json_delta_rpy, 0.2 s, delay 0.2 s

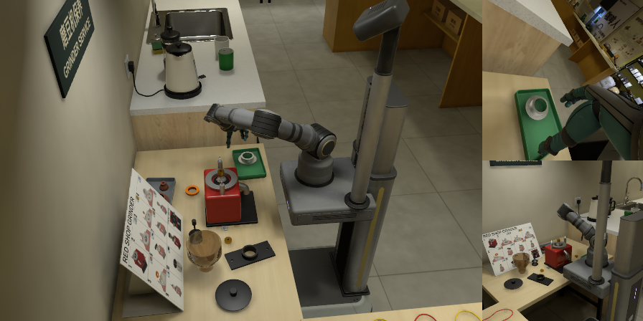R 339 -238 156, 0 1 -100, -80 -60 -1, 74, tips 13 -4 104, 20 82 106, 6 82 105. Base. Camera 433 1270 1252, -6 -78 -62, -100 8 -1

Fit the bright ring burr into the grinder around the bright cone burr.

{"arm": {"position": {"x": -9.9, "y": -11.8, "z": -29.1}, "rotation": {"roll": 0.2, "pitch": -0.2, "yaw": 3.0}, "grip": 0.92}}
